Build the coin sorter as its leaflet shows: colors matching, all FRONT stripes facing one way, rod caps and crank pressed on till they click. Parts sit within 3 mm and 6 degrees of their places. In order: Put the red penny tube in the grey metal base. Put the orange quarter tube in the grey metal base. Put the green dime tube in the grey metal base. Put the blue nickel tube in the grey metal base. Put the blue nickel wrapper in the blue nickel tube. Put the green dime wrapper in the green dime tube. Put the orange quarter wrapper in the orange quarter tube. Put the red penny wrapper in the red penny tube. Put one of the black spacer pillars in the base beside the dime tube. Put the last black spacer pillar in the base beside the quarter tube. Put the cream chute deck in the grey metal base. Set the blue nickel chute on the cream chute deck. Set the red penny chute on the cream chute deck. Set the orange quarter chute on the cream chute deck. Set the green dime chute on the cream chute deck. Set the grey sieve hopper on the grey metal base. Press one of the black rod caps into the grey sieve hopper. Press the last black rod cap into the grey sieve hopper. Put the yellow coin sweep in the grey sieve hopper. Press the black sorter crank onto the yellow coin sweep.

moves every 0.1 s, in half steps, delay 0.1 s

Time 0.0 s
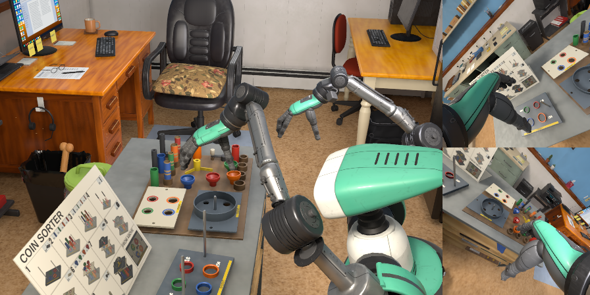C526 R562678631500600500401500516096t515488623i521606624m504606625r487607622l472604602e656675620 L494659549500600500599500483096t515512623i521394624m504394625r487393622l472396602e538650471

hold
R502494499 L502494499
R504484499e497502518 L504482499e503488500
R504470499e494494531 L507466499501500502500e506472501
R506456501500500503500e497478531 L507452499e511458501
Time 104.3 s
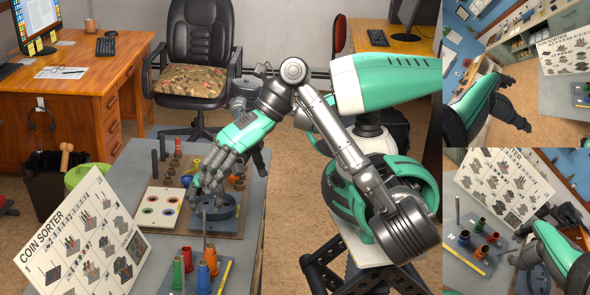C526 R492691553500600499400500507035t515522624i524572625m506572625r490540566l478539559e520646642 L507621467500600500593500537096t515512623i521394624m504394625r487393622l472396602e581631440

R476496613500502500500e551510600
R477500614500502500500
R479506616502502499500
R476506616
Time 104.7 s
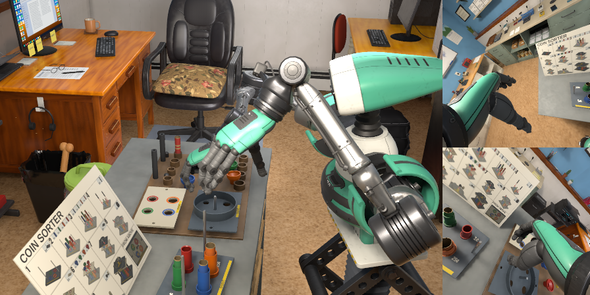C526 R487690577501600499400501508035t515522624i524572625m506572625r490540566l479539559e532649662 L507621467500600500593500537096t515512623i521394624m504394625r487393622l472396602e581631440

R476506616500502500500
R477506614500504500500
R477506614
R477506614
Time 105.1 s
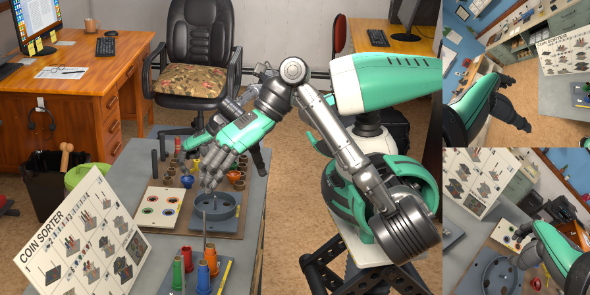C526 R482692601501600499401501510035t515522624i524572625m506572625r490540566l479539559e548654677 L507620467500600500593500537096t515512623i521394624m504394625r487393622l472396602e581631440

R477508617501502502500
R477510617
R476510616500502500500
R477508614500502500500
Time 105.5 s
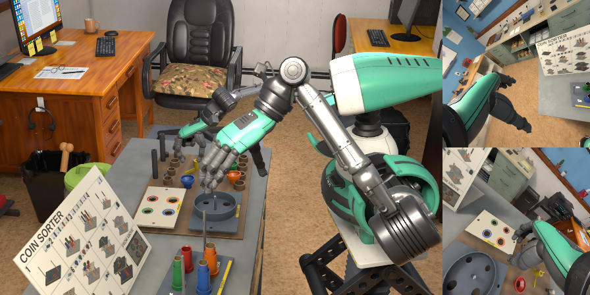C526 R476693625500600499401501511035t515522624i524572625m506572625r490540566l479539559e563657684 L507620467500600500593500537096t515512623i521394624m504394625r487393622l472396602e581631440

R479510613
R477510614501504502500
R477512614
R477512614
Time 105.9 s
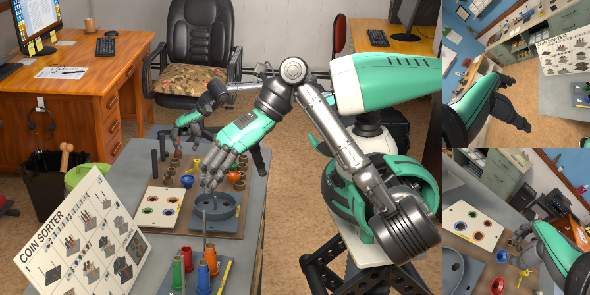C526 R472695646501600499401501512035t515522624i524572625m506572625r490540566l479539559e570657686 L507620467500600500593500537096t515512623i521394624m504394625r487393622l472396602e581631440

R477512614
R477512614500502500500
R479512613
R478514611501504502500
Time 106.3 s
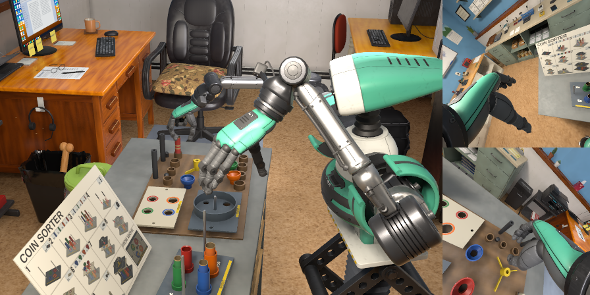C526 R466698673501600499401501513035t515522624i524572625m506572625r490540566l479539559e573658687 L507620467500600500593500537096t515512623i521394624m504394625r487393622l472396602e581631440

R476512613
R477514614
R482522600503502500500
R484538578
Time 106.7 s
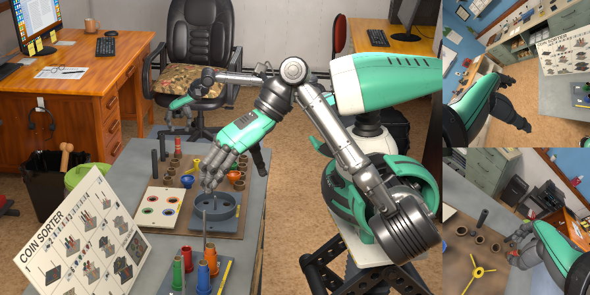C526 R462701694501600499401501515035t515522624i524572625m506572625r490540566l479539559e570658686 L507620467500600500593500537096t515512623i521394624m504394625r487393622l472396602e581631440

R490542547501502502500
R495534519
R500520503
R502510499
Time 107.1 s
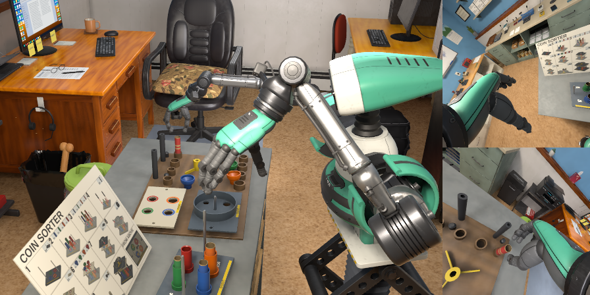C526 R459709706500600499401501516035t515522624i524572625m506572625r490540566l479539559e565659685 L507620467500600500593500537096t515512623i521394624m504394625r487393622l472396602e581631440

R502504499
hold
hold
R500500500
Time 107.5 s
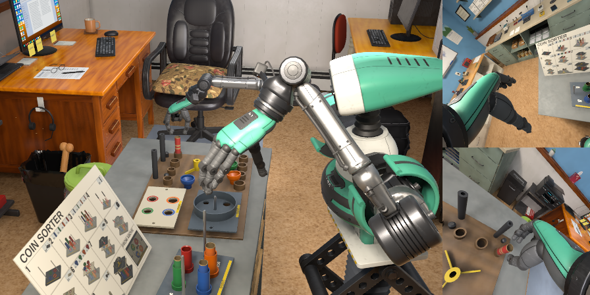C526 R459710705500600499401500516035t515522624i524572625m506572625r490540566l479539559e566659685 L507620467500600500593500537096t515512623i521394624m504394625r487393622l472396602e581631440

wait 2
R499514498t500502500i500499500m500499500
R497530497t500501500
R499540498
R500536500
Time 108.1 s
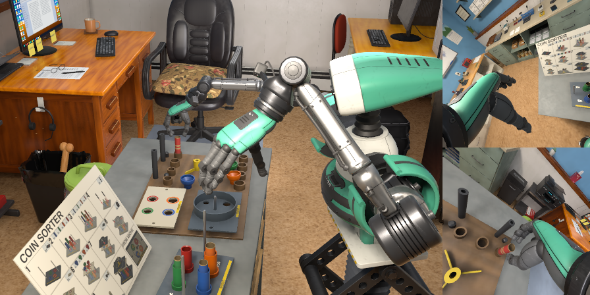C526 R459714705500600499401500516033t515523624i524571625m506571625r490540566l479539559e565660684 L507620467500600500593500537096t515512623i521394624m504394625r487393622l472396602e581631440

R500522500
hold
hold
hold
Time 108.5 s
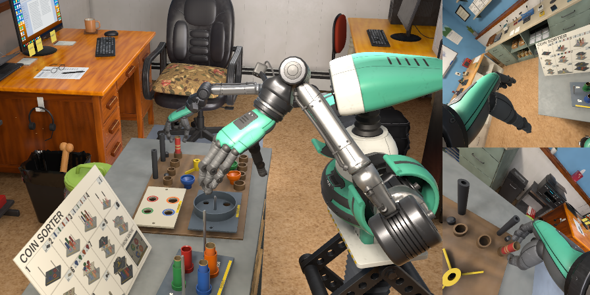C526 R459718705500600499401500516033t515523624i524571625m506571625r490540566l479539559e565661684 L507620467500600500593500537096t515512623i521394624m504394625r487393622l472396602e581631440

Rt500505500i500495500m500495500
hold
Rt500505500i500495500m500495500
Rt500504500i500494500m500495500
Rt500504500i500495500m500495500
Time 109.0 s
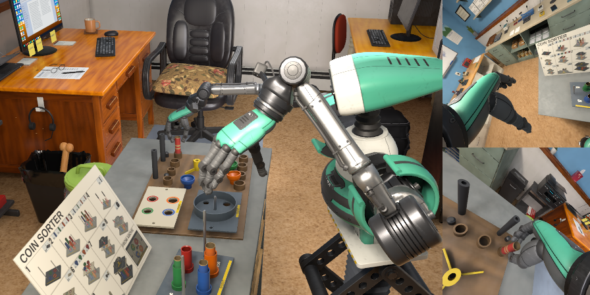C526 R459718705500600499401500516023t515528624i524565626m506566625r490540566l479539559e565661684 L507620467500600500593500537096t515512623i521394624m504394625r487393622l472396602e581631440

Rt500504500i500494500m500495500
Rt500502500i500494500m500495500
Rt500502499i500498499m500499499
Rt501507498i499498499m500498499r500500499l500500499
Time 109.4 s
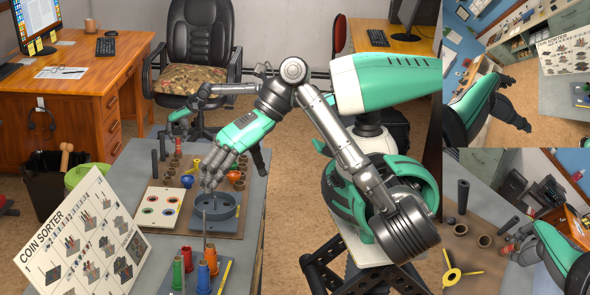C526 R459718705500600499401500516016t515529625i524560626m506561626r490540566l479539559e565661684 L507620467500600500593500537096t515512623i521394624m504394625r487393622l472396602e581631440

Rt501513496i499497498m500497498r500500497l500500497
R500494500i499495498m500495498
R500480500t501512497i499494498r500500497l501500497
R501460494t501511497r500500497l501501498
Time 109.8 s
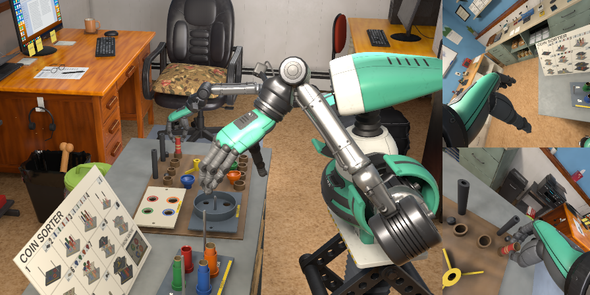C526 R459718705500600499401500516015t515532624i524561625m506562625r490540563l479539557e565661684 L507620467500600500593500537096t515512623i521394624m504394625r487393622l472396602e581631440

R503442487m499494498l501501498
R504438463500498500500r500500497l500500498
R509450428
R512464397500498500500r500500497l500500498
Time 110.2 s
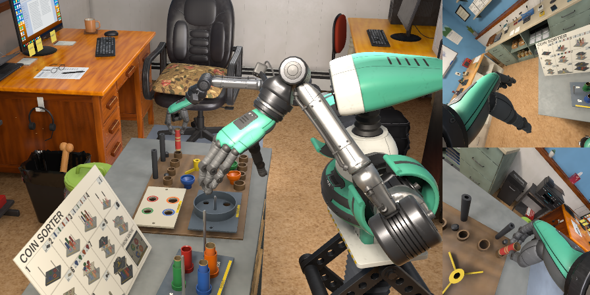C526 R459706700500600499401500515014t515532624i524560625m506561625r491540560l479540554e568659685 L507620467500600500593500537096t515512623i521394624m504394625r487393622l472396602e581631440

R514474388500498500500
R513480383
R514482385499496498500i499494498r499501499l500501499
R513480383
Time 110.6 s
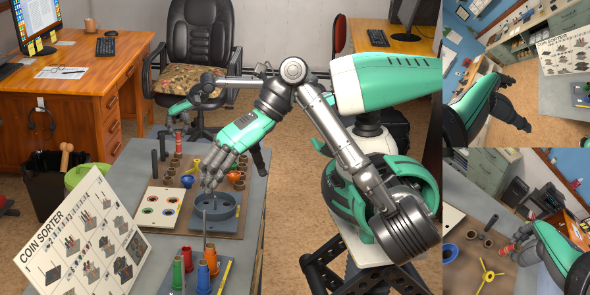C526 R462702679499600500401499515014t515532624i524560625m506561625r491540558l479540552e571658686 L508620467500600500593500537096t515512623i521394624m504394625r487393622l472396602e581631440

R513480383
R514482382499498498500r500501499l500501499
R516482384
R513484383500496500500
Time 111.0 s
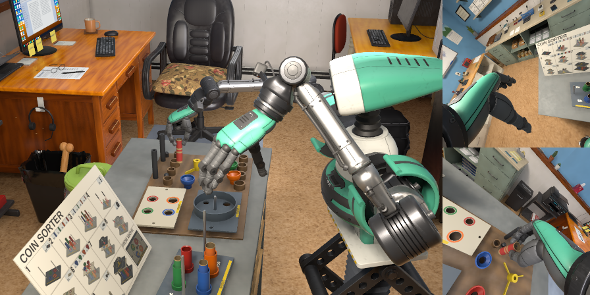C526 R466697652500600500401500513014t515532624i524560625m506561625r490541557l478541551e567658685 L507620467500600500593500537096t515512623i521394624m504394625r487393622l472396602e581631440

R513484383r500502499e452496485
R513486383
R513484383500498500500
R514488382499496498500
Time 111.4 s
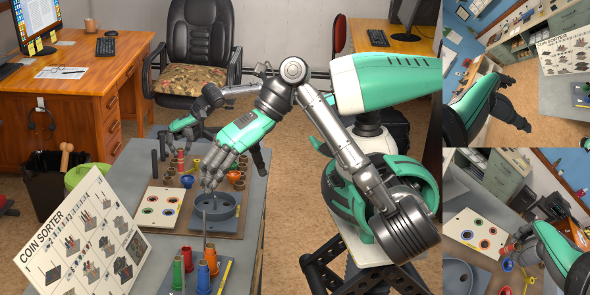C526 R469694628499600500401499511014t515532624i524560625m506561625r490543556l478542551e556658681 L507620467500600500593500537096t515512623i521394624m504394625r487393622l472396602e581631440

R516488384
R516488384e428490453
R514488382500498500500
R513490383500496500500
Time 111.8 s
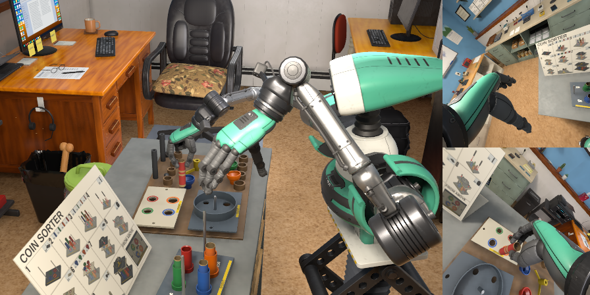C526 R472691603500600500400500510014t515532624i524560625m506561625r490543556l478542551e541657672 L507620467500600500593500537096t515512623i521394624m504394625r487393622l472396602e581630440

R514494382
R513492383500498500500e431492425
R514492382500498500500e436486418
R516494384500498500500e441488409
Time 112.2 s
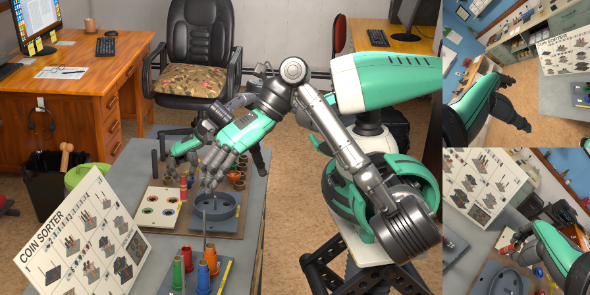C526 R475690582500600500400500508014t515532624i524560625m506561625r490543556l478542551e530656660 L507620467500600500593500537096t515512623i521394624m504394625r487393622l472396602e581631440

R516492384500498500500e449488403
R516494384500498500500e456490399
R516494384498496501500e465488397
R515506395
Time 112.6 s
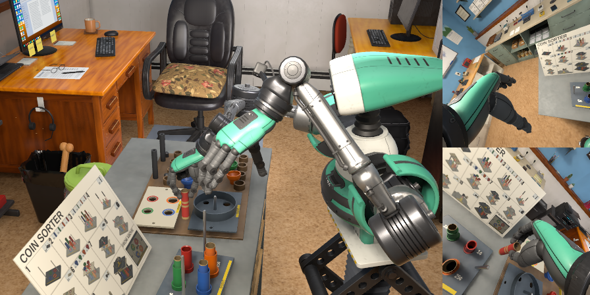C526 R478689557500600500400500507014t515532624i524560625m506561625r490543556l478542551e519653640 L507620467500600500593500537096t515512623i521394624m504394625r487393622l472396602e581631440

R510520414
R506532444
R504532476
R502524496
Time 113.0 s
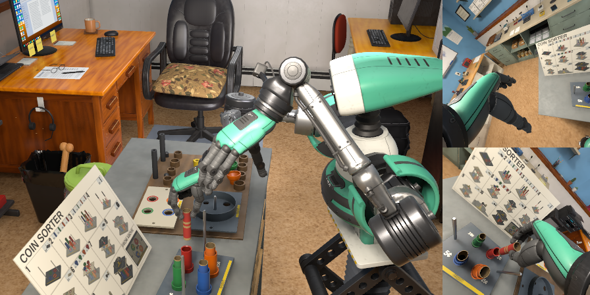C526 R481693538500600500400500505014t515532624i524560625m506561625r490543556l478542551e514655623 L507621467500600500593500537096t515512623i521394624m504394625r487393622l472396602e581631440

R500512503500498500500
hold
R500502500500500500500
hold
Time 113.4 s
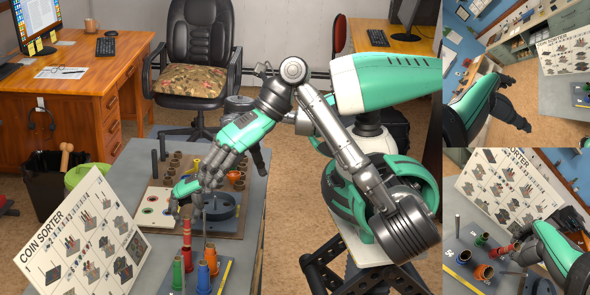C526 R481696539500600500400500505014t515532624i524560625m506561625r490543556l478542551e514656623 L507620467500600500593500537096t515512623i521394624m504394625r487393622l472396602e581631440

hold
R501498502
hold
hold
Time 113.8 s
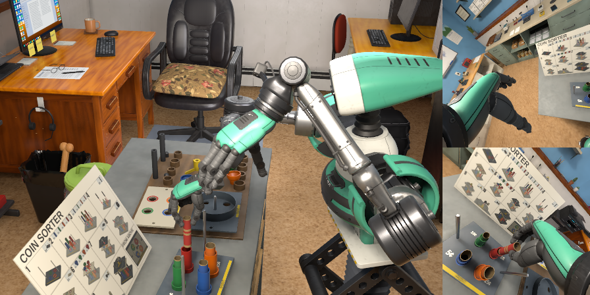C526 R481696538500600500400500505014t515532624i524560625m506561625r490543556l478542551e514656623 L507620467500600500593500537096t515512623i521394624m504394625r487393622l472396602e581631440

hold
R499500498503500500500
R496502498506500501500
R496504498506500501500
R497506500504500502500
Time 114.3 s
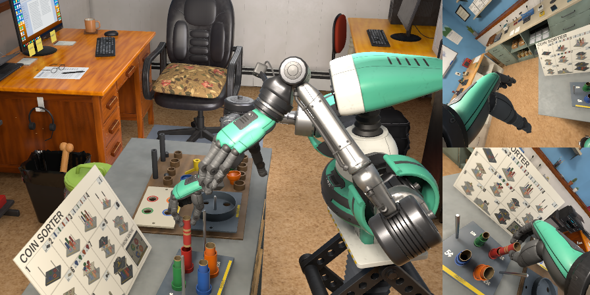C526 R480696538500600502400500505014t515532624i524560625m506561625r490543556l478542551e514656622 L507620467500600500593500537096t515512623i521394624m504394625r487393622l472396602e581631440

R500508500
R500510500
R500512500
R500510500
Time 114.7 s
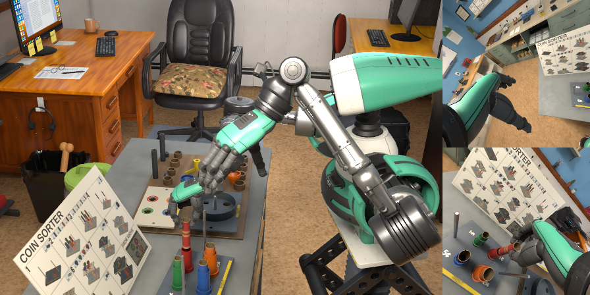C526 R480698538499600503400499505014t515532624i524560625m506561625r490543556l478542551e514656621 L507620467500600500593500537096t515512623i521394624m504394625r487393622l472396602e581631440

R500508500
R500508500
hold
R501502502
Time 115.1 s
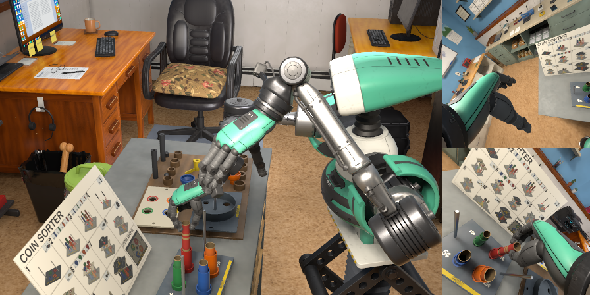C526 R480700538499600503400499505014t515532624i524560625m506561625r490543556l478542551e514657621 L507620467500600500593500537096t515512623i521394624m504394625r487393622l472396602e581631440

hold
hold
hold
R502516499t500510497m501494497
R502534499e500510500
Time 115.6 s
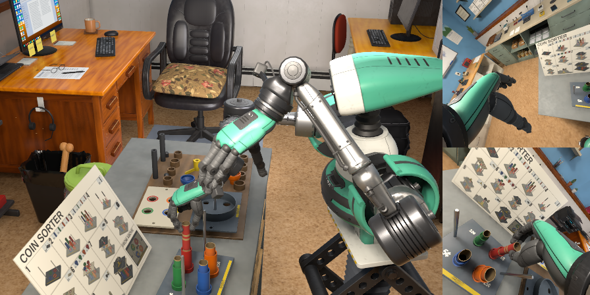C526 R480700538499600503400499505014t515532624i524560625m506561625r490543556l478542551e514657622 L507620467500600500593500537096t515512623i521394624m504394625r487393622l472396602e581631440

R500554500e500518500
R500562500e501524504
R500554500
R500532500
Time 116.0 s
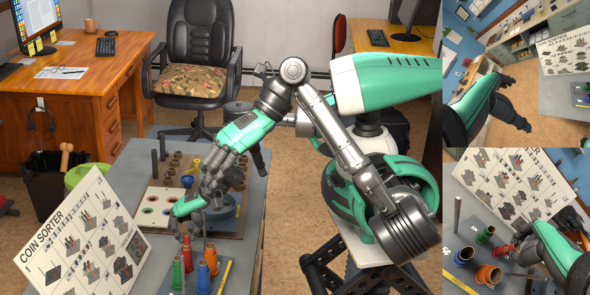C526 R480710538499600503400499505014t514531624i524560625m507561625r490543556l478542551e514661622 L507621467500600500593500537096t515512623i521394624m504394625r487393622l472396602e581631440

hold
R503502500
hold
hold
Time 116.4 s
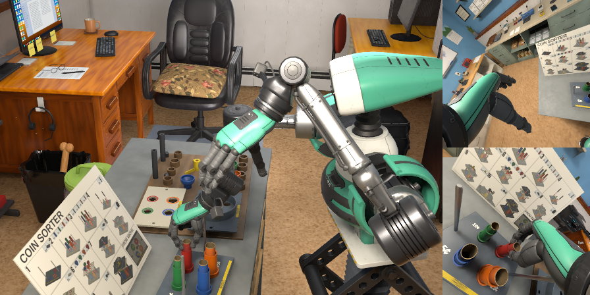C526 R480714538499600503400499505014t514531624i524560625m507561625r490543556l478542551e514663622 L507620467500600500593500537096t515512623i521394624m504394625r487393622l472396602e581631440

R500500500t502511497
Rt502508498i499496499m499496498
Rt500503500i500499500m500499500
Rt499500500i500501500m500501500
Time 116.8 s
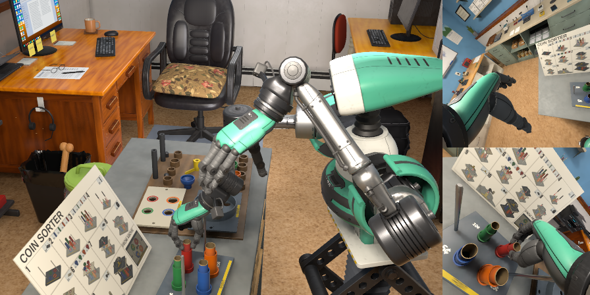C526 R480714538499600503400499505015t515531624i524560625m507561625r490543556l478542551e514663622 L507620467500600500593500537096t515512623i521394624m504394625r487393622l472396602e581631440

Rt499499500i500501500
Rt500498500i500502500m500502500
Rt500498500i500502500m500502500
Rt500494500i500507500m500506500r500499501l500499501
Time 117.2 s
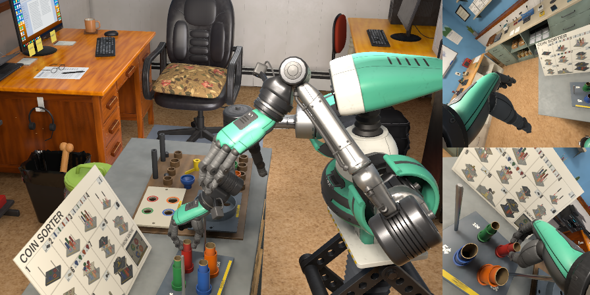C526 R480714538499600503400499505020t514529624i524562625m507564625r490543556l478542551e514663622 L507620467500600500593500537096t515512623i521394624m504394625r487393622l472396602e581631440

Rt501495500i500507500m500506500r500499502
Ri500506500m500505500r500498506l500498505
Rr500499504l501499504
Rr500499507l501498504
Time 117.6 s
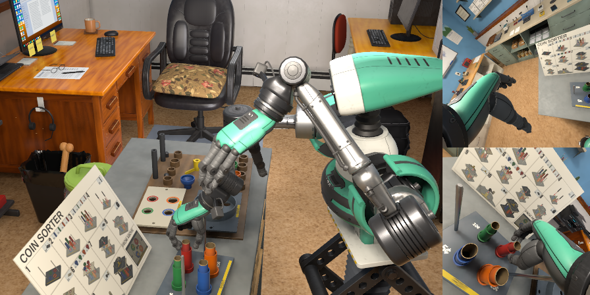C526 R480714538499600503400499505031t515524624i524570625m507570625r490541561l478540555e514663622 L507620467500600500593500537096t515512623i521394624m504394625r487393622l472396602e581631440

Rl501500504
R500498500m499500500r500499504l500500504
R500488500l500500502
R500472503l500500501
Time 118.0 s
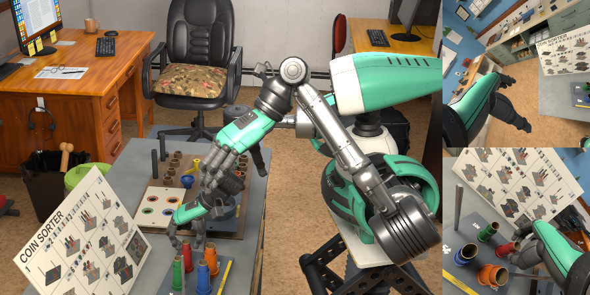C526 R480714538499600503400499505032t515524624i524570625m506570625r490540565l479539559e514663621 L507620467500600500593500537096t515512623i521394624m504394625r487393622l472396602e581631440

R497452513499500498500
R494442528
R487452560e509476558
R480472592e517484584
